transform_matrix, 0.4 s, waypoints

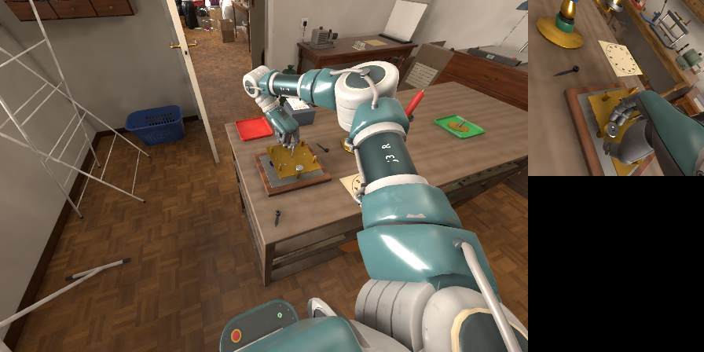R 581 -278 931, -1 0 -100, -81 -59 1, 33, tips 15 23 124, 24 71 126, 7 70 125, -9 40 66, -21 39 59. Base. Head -20 50. Camera 127 -29 1353, 60 -22 -77, -34 -94 0
matrix: 0.587 -0.810 -0.009 0.581 -0.810 -0.587 -0.003 -0.278 -0.003 0.009 -1.000 0.931; gripper: 0.033; thumb: 0.015 0.023 0.124; index: 0.024 0.071 0.126; middle: 0.007 0.070 0.125; ring: -0.009 0.040 0.066; little: -0.021 0.039 0.059
base: 0.000 0.000 0.000
head: -0.348 0.874

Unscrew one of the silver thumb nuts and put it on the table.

matrix: 0.097 -0.995 -0.011 0.581 -0.995 -0.097 0.000 -0.278 -0.001 0.011 -1.000 0.929; gripper: 0.017; thumb: 0.015 0.031 0.124; index: 0.024 0.063 0.126; middle: 0.007 0.062 0.125; ring: -0.010 0.040 0.065
